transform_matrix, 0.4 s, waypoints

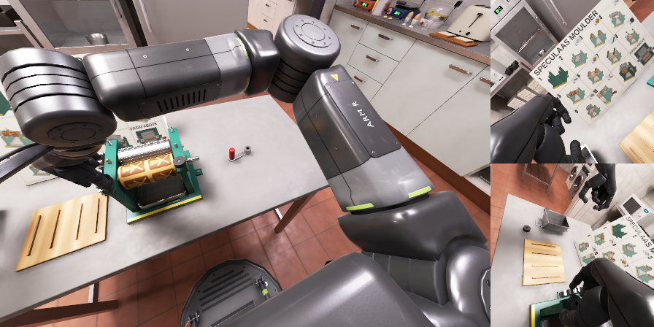R 400 161 962, 0 -1 -100, 61 79 -1, 21, tips 14 21 125, 15 71 126, 7 44 74, -10 40 66, -22 39 59. L 512 420 1013, 0 -1 -100, -98 19 0, 17, tips 17 -24 106, 17 -69 107, 6 -44 74, -10 -40 66, -21 -40 59. Base. Camera 140 -29 1266, 53 -29 -80, -40 -91 6
right matrix: -0.793 0.609 -0.003 0.400 0.609 0.793 -0.014 0.161 -0.006 -0.013 -1.000 0.962; gripper: 0.021; thumb: 0.014 0.021 0.125; index: 0.015 0.071 0.126; middle: 0.007 0.044 0.074; ring: -0.010 0.040 0.066; little: -0.022 0.039 0.059
left matrix: -0.189 -0.982 0.001 0.512 -0.982 0.189 -0.005 0.420 0.005 -0.002 -1.000 1.013; gripper: 0.017; thumb: 0.017 -0.024 0.106; index: 0.017 -0.069 0.107; middle: 0.006 -0.044 0.074; ring: -0.010 -0.040 0.066; little: -0.021 -0.040 0.059
base: 0.000 0.000 0.000

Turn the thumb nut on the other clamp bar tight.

right matrix: -0.891 0.453 -0.003 0.427 0.453 0.891 -0.012 0.146 -0.002 -0.012 -1.000 0.961; gripper: 0.019; thumb: 0.015 0.023 0.124; index: 0.015 0.071 0.125; middle: 0.007 0.043 0.073; ring: -0.010 0.040 0.065
left matrix: -0.190 -0.982 0.001 0.513 -0.982 0.190 -0.003 0.418 0.003 -0.002 -1.000 1.014; gripper: 0.018; little: -0.022 -0.039 0.058
base: 0.000 0.000 0.001
